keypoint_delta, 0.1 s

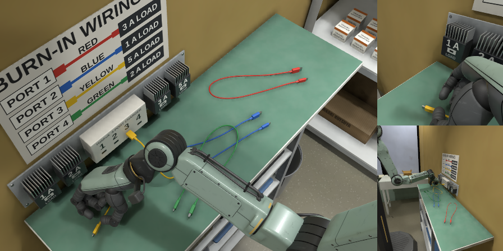R -204 904 357, -18 88 -44, -93 0 37, 6, tips 22 38 129, 24 74 131, 8 52 89, -13 48 80. Base. Camera 928, 0 82 57, 100 0 0

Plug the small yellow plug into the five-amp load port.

R496513489496500502504500498t500500500i500500500m500500501r500500501 B500500500
